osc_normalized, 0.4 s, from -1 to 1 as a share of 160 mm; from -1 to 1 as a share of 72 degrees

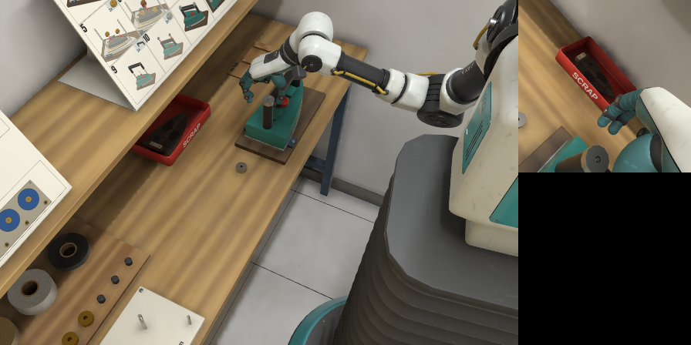R 462 -334 171, 0 0 -100, 100 10 0, 56, tips 15 11 124, 24 82 125, 6 82 125, -10 40 66, -21 39 59. Base. Camera 231 534 1035, 16 -59 -79, -96 -28 1

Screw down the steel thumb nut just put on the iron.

[0.004, 0.004, 0.005, 0.000, 0.000, 0.000, -0.17, 0.000, 0.000, 0.000, 0.000, 0.000, 0.000, 0.000, 0.000, 0.000, 0.000, 0.000, 0.000, 0.000, 0.000, 0.000, 0.000, 0.000, 0.000]
